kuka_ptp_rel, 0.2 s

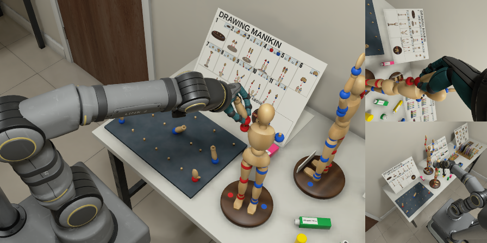R joints 13 -18 -9 121 21 28 -70, 446 -135 1175, 29 -43 -86, 91 40 10, 10, tips 12 25 104, 20 47 105, 5 47 106. Torso joints 592. Base. Camera -96 -493 1885, 46 47 -76, 71 -70 -1

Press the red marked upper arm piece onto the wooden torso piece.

PTP_REL {A1 -0.39, A2 0.15, A3 -0.37, A4 0.58, A5 0.35, A6 -0.72, A7 -0.48}
GRIP(0.0)
